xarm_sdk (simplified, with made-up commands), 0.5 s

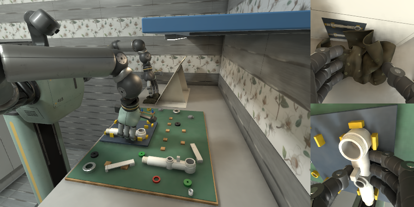R 494 -123 49, -18 36 -92, -8 -93 -35, 20, tips 0 -20 144, 23 17 146, 0 18 146, -23 17 146. L 479 349 54, 21 -13 -97, -2 -99 13, 60, tips 0 40 145, 23 -37 147, 0 -38 147, -23 -38 147. Base. Camera 711 -665 397, -19 91 -37, 98 20 -2
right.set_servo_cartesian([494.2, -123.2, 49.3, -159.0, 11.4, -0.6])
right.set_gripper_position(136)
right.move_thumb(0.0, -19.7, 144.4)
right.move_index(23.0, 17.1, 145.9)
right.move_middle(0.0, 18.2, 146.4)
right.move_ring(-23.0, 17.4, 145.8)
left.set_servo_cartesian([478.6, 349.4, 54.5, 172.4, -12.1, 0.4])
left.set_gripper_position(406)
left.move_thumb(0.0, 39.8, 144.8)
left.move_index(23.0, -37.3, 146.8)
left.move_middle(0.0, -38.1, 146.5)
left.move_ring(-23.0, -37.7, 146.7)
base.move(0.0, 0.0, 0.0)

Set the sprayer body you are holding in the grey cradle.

right.set_servo_cartesian([494.7, -124.0, 48.6, -158.8, 11.0, -0.6])
right.set_gripper_position(39)
right.move_thumb(0.0, -5.0, 138.7)
right.move_index(23.0, 9.4, 143.3)
right.move_middle(0.0, 9.0, 143.4)
right.move_ring(-23.0, 11.7, 144.0)
left.set_servo_cartesian([494.1, 255.5, 98.8, 172.4, -13.9, 0.4])
left.move_thumb(0.0, 40.0, 144.6)
left.move_index(23.0, -37.8, 146.2)
left.move_middle(0.0, -38.3, 146.5)
left.move_ring(-23.0, -37.6, 146.2)
